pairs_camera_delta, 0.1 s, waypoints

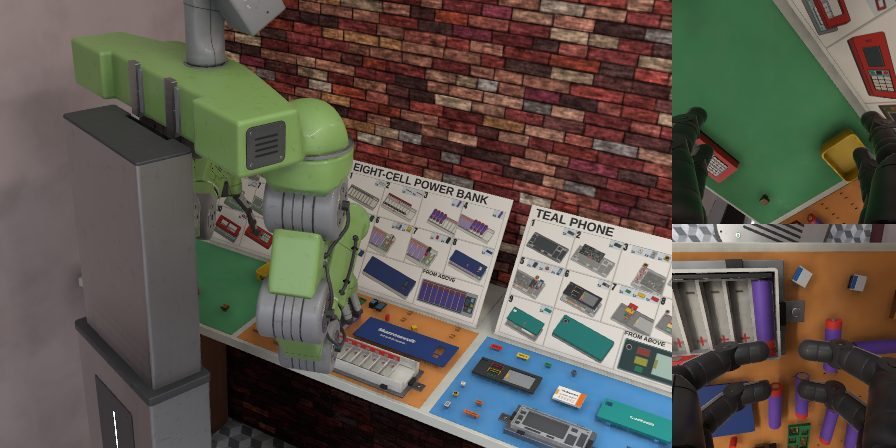R -19 212 1773, -15 85 50, -85 -37 38, 21, tips 18 -18 130, 18 19 131, -18 18 130, -18 -18 130. L -277 6 2026, -4 90 44, 96 -10 27, 126, tips 18 74 147, 18 -74 147, -18 -74 147, -18 74 147. Base. Camera 1029, 4 -89 -45

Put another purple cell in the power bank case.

R: position x=+8 y=-6 z=+17 rotation rx=-2.4 ry=+1.9 rz=-3.9 grip=+1 thumb thumb_x=+0 thumb_y=+1 thumb_z=+0 index index_x=+0 index_y=+0 index_z=+0 middle middle_x=+0 middle_y=+0 middle_z=+0 ring ring_x=+0 ring_y=+0 ring_z=+0 | L: position x=+0 y=+0 z=+0 rotation rx=+0.1 ry=+0.2 rz=+0.1 | base forward=+1 left=+0 turn_left=+0.0
